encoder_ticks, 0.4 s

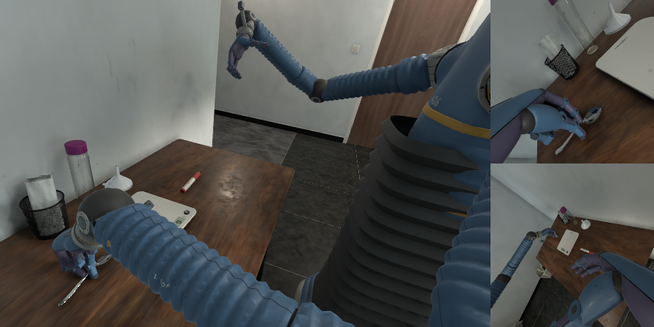R joints 62 32 -38 92 109 -96 70, 670 -82 440, -75 61 -25, 58 42 -70, 116, tips 15 -27 139, 23 111 142, 6 111 142, -11 112 137. L joints 31 54 -31 85 49 -55 17, 779 563 15, 0 -1 -100, -100 -1 0, 5, tips 14 -34 144, 24 -55 142, 6 -55 143, -9 -35 59. Torso joints 412. Camera 387 824 521, 24 -85 -46, -94 -33 12
2753,2408,1621,3090,3285,951,2841,116,15,-27,139,23,111,142,6,111,142,-11,112,137,2401,2664,1691,3016,2607,1418,2246,5,14,-34,144,24,-55,142,6,-55,143,-9,-35,59,412

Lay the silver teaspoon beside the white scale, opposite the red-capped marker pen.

2753,2408,1621,3090,3285,951,2841,116,15,-27,139,23,111,142,6,111,142,-11,111,137,2401,2664,1691,3016,2607,1419,2246,26,14,-20,145,24,-62,142,6,-61,143,-9,-33,65,412
